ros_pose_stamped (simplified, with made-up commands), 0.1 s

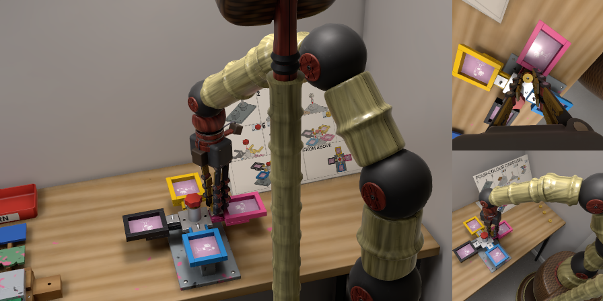R 457 273 107, 0 0 -100, -77 -64 0, 23. Camera -799 341 1059, 84 -7 -54, -11 -99 -5
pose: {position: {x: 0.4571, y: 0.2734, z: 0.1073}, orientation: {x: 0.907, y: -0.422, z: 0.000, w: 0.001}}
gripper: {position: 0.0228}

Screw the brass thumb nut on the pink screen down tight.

pose: {position: {x: 0.4570, y: 0.2725, z: 0.1076}, orientation: {x: 0.769, y: -0.639, z: -0.001, w: 0.002}}
gripper: {position: 0.0180}
